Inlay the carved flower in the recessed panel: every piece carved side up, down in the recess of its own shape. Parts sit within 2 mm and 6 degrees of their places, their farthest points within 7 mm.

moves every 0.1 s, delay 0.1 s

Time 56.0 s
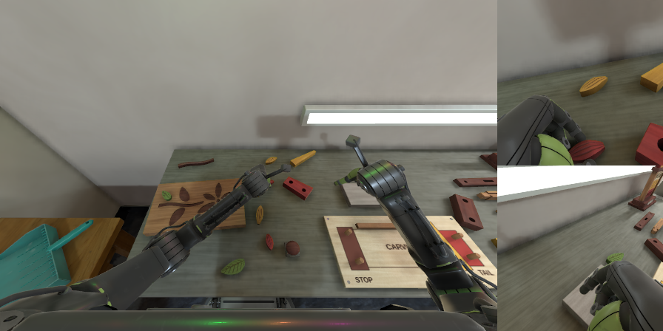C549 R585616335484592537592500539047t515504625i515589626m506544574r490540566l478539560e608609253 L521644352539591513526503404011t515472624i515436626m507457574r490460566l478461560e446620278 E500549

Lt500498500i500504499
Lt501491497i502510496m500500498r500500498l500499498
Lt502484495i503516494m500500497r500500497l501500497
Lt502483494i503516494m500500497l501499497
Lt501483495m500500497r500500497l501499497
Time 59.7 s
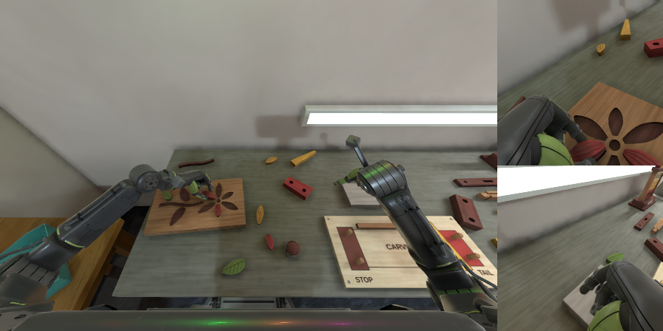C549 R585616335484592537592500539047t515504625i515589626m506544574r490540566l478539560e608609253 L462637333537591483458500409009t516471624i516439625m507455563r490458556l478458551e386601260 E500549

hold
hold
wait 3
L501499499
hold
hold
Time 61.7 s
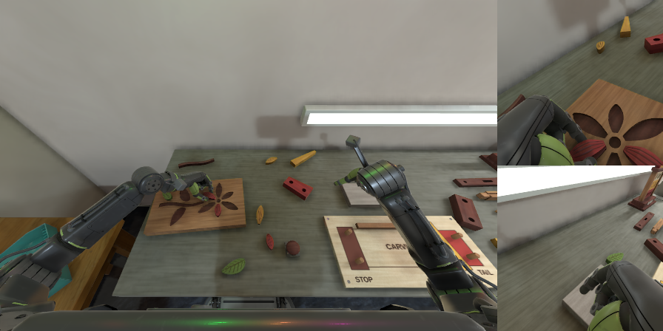C549 R585616335484592537592500539047t515504625i515589626m506544574r490540566l478539560e608609253 L462639333537592484458501409009t517471624i516439625m507455563r490458556l478458551e386602259 E500549

L500499500t500496499i500504499
L500497500t500501500i500499500
L500495500t500503500i500497500
L500489499
L500485499
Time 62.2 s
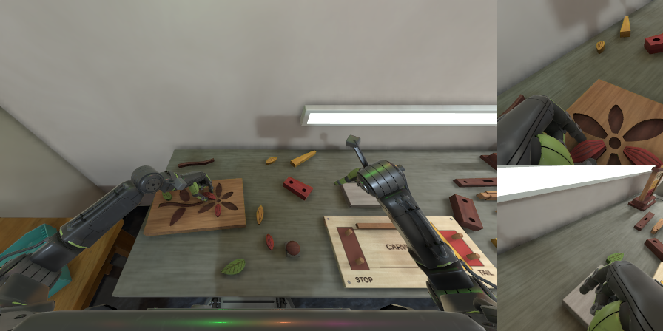C549 R585616335484592537592500539047t515504625i515589626m506544574r490540566l478539560e608609253 L462639333536592484458501409012t516473624i516436626m507455563r490458556l478458551e386601259 E500549

L500489499t500499500i500499500m500501503r500501502l500501502
Lt499500500i500498500m500501506r500501504l500501503
Lm500500507l501503504
Lm499500506r500501506l501501505
Lt499496500i500505500m499500506r500501506l501501506
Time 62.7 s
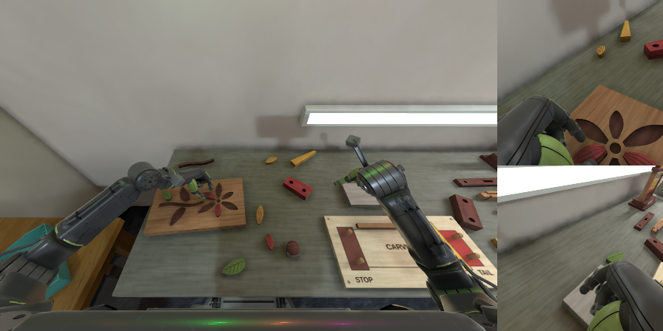C549 R585616335484592537592500539047t515504625i515589626m506544574r490540566l478539560e608609253 L462635333536592484458501409014t516473624i516433626m507456568r490459560l478460554e386600260 E500549

L500500500499500500500l500500504
L501500500497500501500t500496500i500506500
L501500500496501501500t500496500i500506500
L501499500496501501500i500506500
L500499500497500502500t500497500i501506500
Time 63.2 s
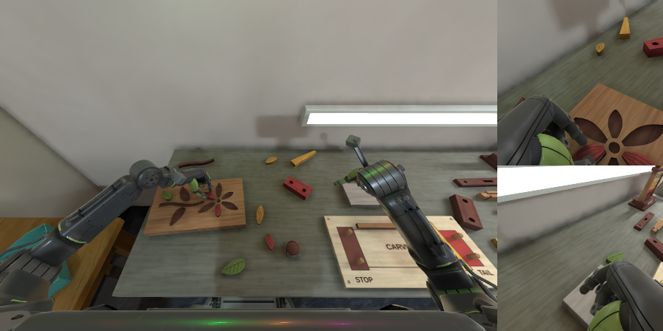C549 R585616335484592537592500539047t515504625i515589626m506544574r490540566l478539560e608609253 L462635333535591480457497410006t515469624i516440626m506456574r490460566l479461559e387600262 E500549

L500500499497500502500t500496500i501506500
L501500499496500501500t500496500i501506499
L501500500496500501500t500496500
L500501500t500496500
L500503499t500496500
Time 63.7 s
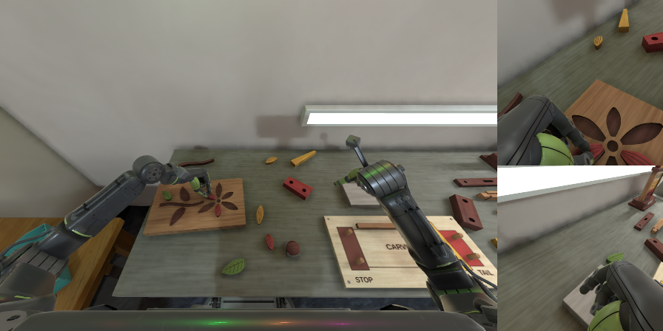C549 R585616335484592537592500539047t515504625i515589626m506544574r490540566l478539560e608609253 L462635333533591474457489410000t515463624i517449625m506456574r490460566l479461559e388600265 E500549

L500507498t500495500
L499511498t500499500
L498515497t500495498i500503499m500500499r500500499l500500499
L498520496t500488496i501509497m500500497r500500498l500500498
L498521496t501482493i502515494r500500497l501500497
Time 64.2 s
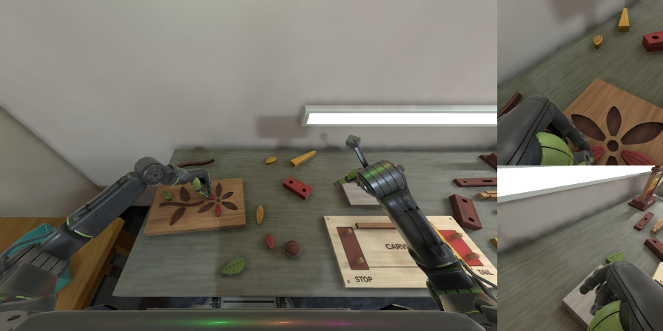C549 R585616335484591537592500539047t515504625i515589626m506544574r490540566l478539560e608609253 L462637334534591475457491410000t516462625i517450625m506456574r490460565l479461559e388601265 E500549

L498520496t502480493m500500497r500500497
L500510497i501515493m501500497r500500497l501499497
L501497498i499514493m501500497r500500497
L495487502m500500497r500500497l500500498
L489481504t501483493i501516493m500500497r500500497l500500498
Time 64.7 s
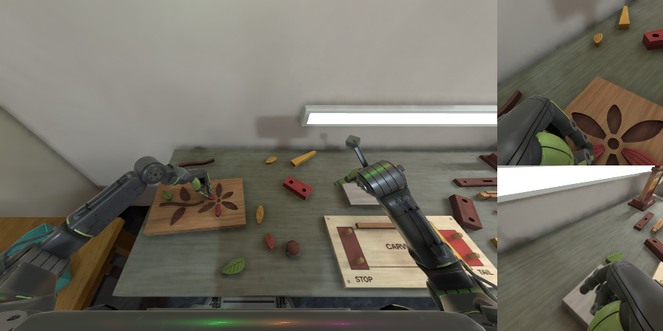C549 R585616335484592537592500539047t515504625i515589626m506544574r490540566l478539560e608609253 L462637333533591473457489410000t516460624i519451625m507456569r491460561l479460555e388601265 E500549

L491486502i503516493m500500497l500500498
Lt502483493m500500497r499499498l500499498
Lm500500497
L500499500m500499498l500499499
R501499499t500503500i500495500 L500498500r500499499l500499499
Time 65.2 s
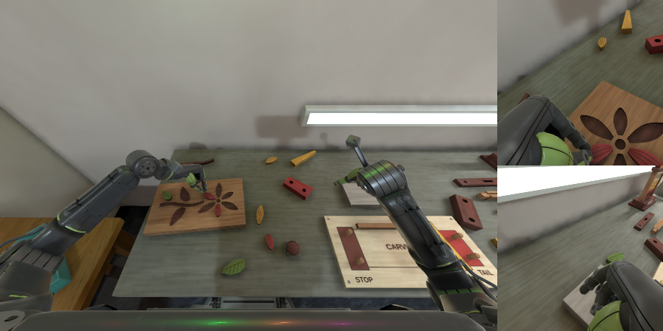C549 R585616335484592537592500539047t515504625i515589626m506544574r490540566l478539560e608609253 L459632334533591473457489410000t515460624i517451625m506456563r490459557l479459552e387598266 E500549

R508500496t500509500i500489500 L497491500500499500500t502486495i502512495m500499498r500499498l500499499
R517500491t500509500i500489500 L492484499500498500500t501496498i501503499m500499498r500499498l500499498
R528501486500501500500t499509500i500490500 L481482499502494500500t500497498i500502499m500500501r500499500l501500500
R535502483500502500500t499509500 L469484498503491499500i500502499m500501504r500500502l501501502
R540502481t500501499i501495499m500500499 L459487499503488499500m500501505r500500503l501501503
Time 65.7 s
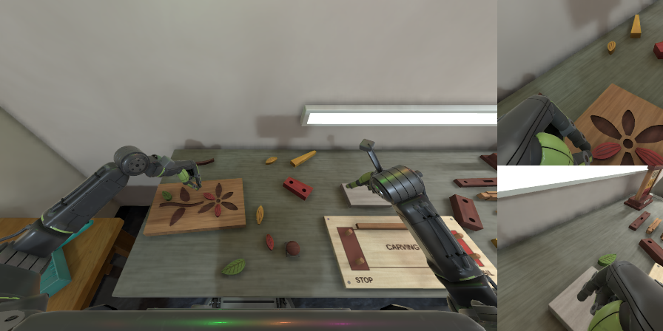C549 R594617331484592537593500538030t515515625i515576626m506544574r490540566l478539560e612607245 L453626334535591477464491407000t515461624i517450625m507455562r490458556l478458551e383595264 E500549

R543502480501501499500t501513497i502483496m500500497r500500498l501500498 L454489499503487499500r500500503l500501503
R545503479501502499500t500502499i500496499m499500500r499500500l501500500 L452489500503486499500m500500502r500500502
R545503479500502499500t501513498i501490498m500500499r500500498l500500499e501493462 L452489500503486499500r500500502
R546503480500502499500t500497501i499509502m500500502r500500501l500500501e498495467 L455490500503487500500m500500501
R546503480500502499500e495497471 L460491500503488500500
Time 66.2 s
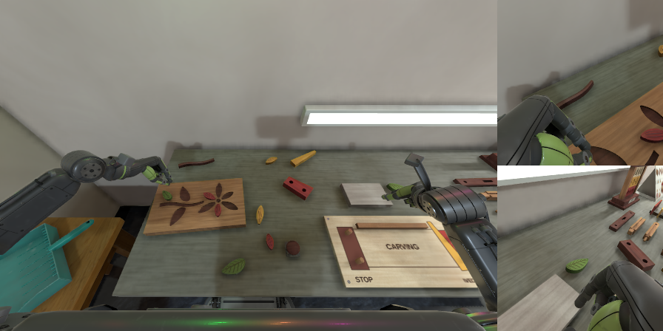C549 R619619320486591538594499535012t516526623i516564623m506543573r490540565l479539559e616602223 L427620335540591492488497401000t515461623i518449625m506456567r490458560l478460554e371581248 E500549

R546504480500502499500e493499475 L469493500502491500500
R546504480500502499500e493499479 L478495500502494500500
R546504480500502499500e495498483 L488497501501496500500t500497499
R546503480500502500500e496497486
R545503481500502500500e498496489
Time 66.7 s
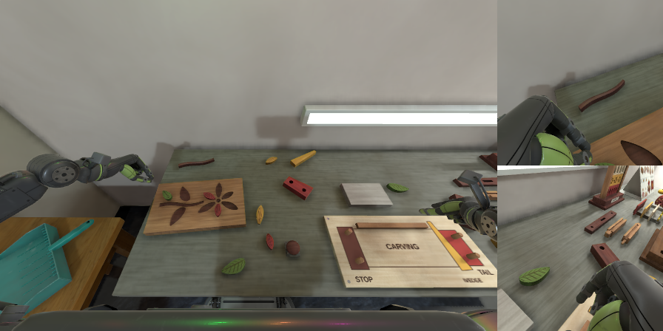C549 R645621309488591539595499532023t515521624i515573625m506543574r490540566l479539559e613600210 L414617336541591501502500400000t514461624i518449625m506456568r490458560l478460554e366564241 E500549

R545503481500502499500e500495492 Li500502499
R545504480500502499500e501495494
R546503480500502499500e503494496
R546503480500502499500e504494499
R545503481500502499500e506493502
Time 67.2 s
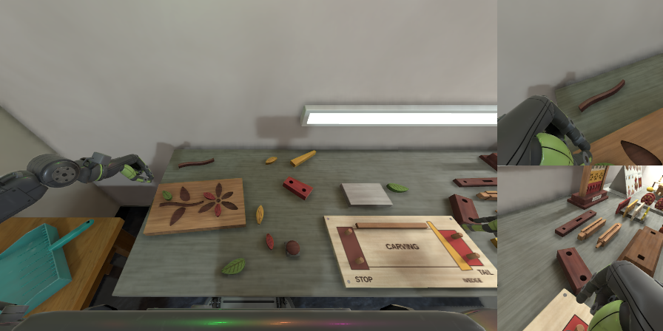C549 R670623297490591539596498529023t515521624i515573625m506543574r490540566l479539559e614597206 L414617336541591501502500400000t514461623i517449625m506456568r490458560l478460554e366564241 E500549

R545503481500502499500e508492504
R546503480500502499500e509491506
R546503480500502499500e510490509
R545504481500502499500e511489512
R540508483500502499500e511490515
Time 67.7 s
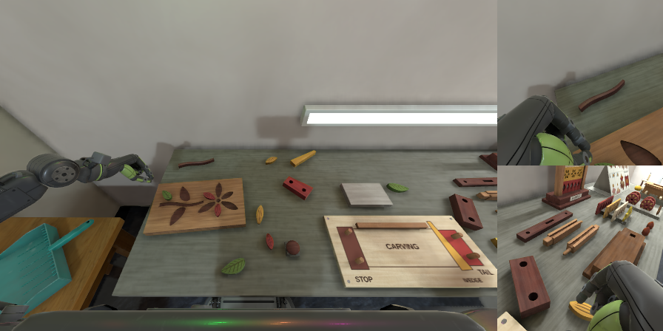C549 R695625286491591540596497527023t515521624i515573625m506543574r490540566l479539559e618592209 L414617336541591501502500400000t514461623i517449625m506456568r490458560l478460554e366564241 E500549

R534512485500502499500 Lt501496499
R521516491
R510517496
R503510499 Li500503499
hold
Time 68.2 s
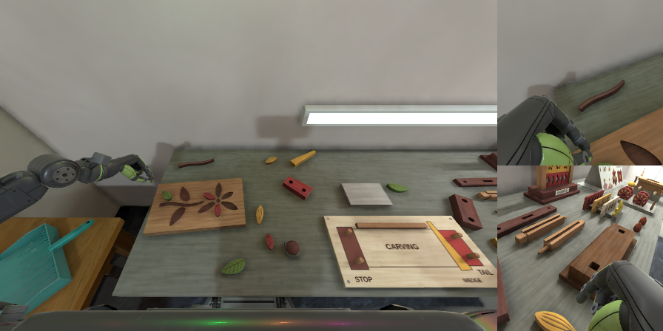C549 R708633280492591540597497525023t515521624i515573625m506543574r490540566l479539559e622590217 L414617336541591501502500400000t515460624i517449625m506456568r490458560l478460554e366565241 E500549

hold
Li501503499
R499500500
hold
L499501501
R498499501
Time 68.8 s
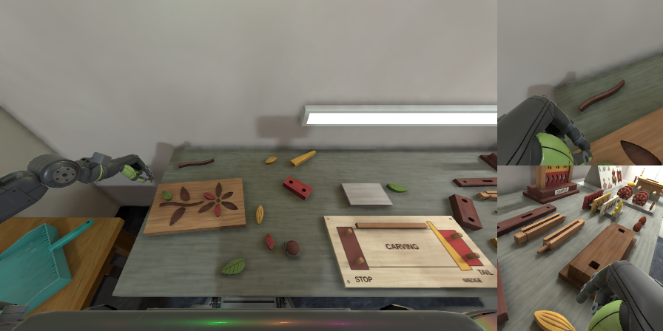C549 R708634280493591540597497525023t515521624i515573625m506543574r490540566l479539559e622590217 L414617336541591501502500400000t515460624i518449625m506456568r490458560l478460554e366565241 E500549

hold
L499500501
R500499501 Lt500497499
hold
R499501504500501500500
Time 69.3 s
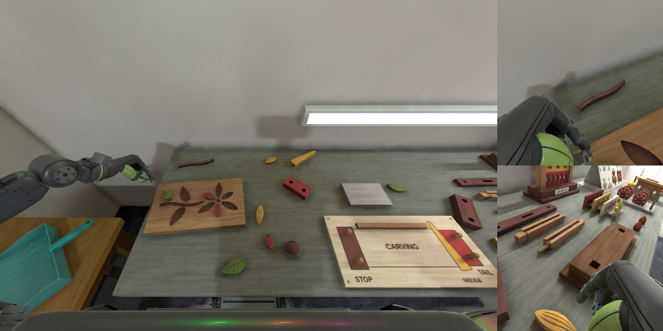C549 R708634280493591540597497525023t515521624i515573625m506543574r490540566l479539559e622590217 L414618336541591501502500400000t515460624i518449625m506456568r490458560l478460554e366565241 E500549

R497506511
R496511515500501500500
R496517514
R497519510500501500500
R498516505
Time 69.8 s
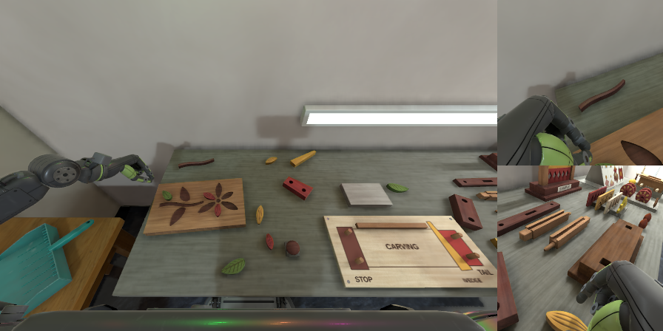C549 R707639285493591540597497523023t515521624i515573625m506543574r490540566l479539559e622592220 L414618336541591501502500400000t515460624i518449625m506456568r490458560l478460554e366565241 E500549

R499510501
hold
hold
hold
hold
hold
